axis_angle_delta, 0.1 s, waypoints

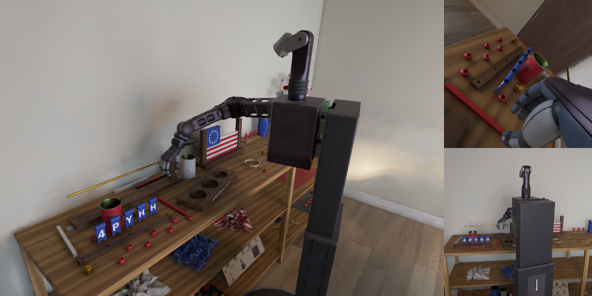R 535 58 142, 0 0 -100, 23 97 0, 24, tips 13 21 105, 18 58 105, 3 57 105, -11 58 102, -23 60 92. Base. Camera -127 965 701, 39 -84 -37, -90 -43 3

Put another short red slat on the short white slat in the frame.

position: 0.0 0.3 0.0; rotation: 0.95 -0.32 0.04 0.1; gripper: 2.6; thumb: 0.0 0.0 0.0; middle: 0.0 0.0 0.0; ring: 0.0 -0.1 0.0; little: 0.0 0.0 0.0
base: 0.5 2.9 1.2
